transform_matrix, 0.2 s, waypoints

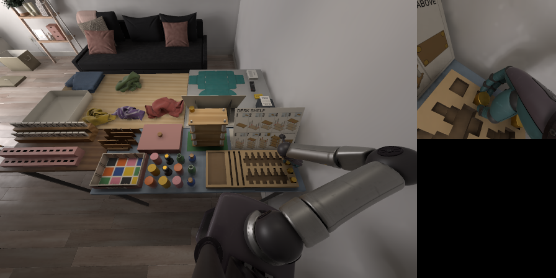R 520 -155 50, 3 -2 -100, 39 -92 3, 24, tips 14 25 124, 24 64 126, 6 63 125, -10 43 56, -22 42 51. Camera 7 179 869, 49 20 -84, 38 -92 0
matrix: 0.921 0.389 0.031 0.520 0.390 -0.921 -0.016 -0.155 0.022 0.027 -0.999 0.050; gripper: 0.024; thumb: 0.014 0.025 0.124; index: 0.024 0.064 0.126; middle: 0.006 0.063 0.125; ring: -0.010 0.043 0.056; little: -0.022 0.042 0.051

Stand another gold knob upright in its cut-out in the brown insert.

matrix: 0.921 0.389 0.031 0.520 0.390 -0.921 -0.016 -0.154 0.022 0.027 -0.999 0.050; gripper: 0.028; thumb: 0.014 0.022 0.124; index: 0.024 0.067 0.126; middle: 0.006 0.066 0.125; ring: -0.011 0.042 0.056; little: -0.021 0.042 0.052
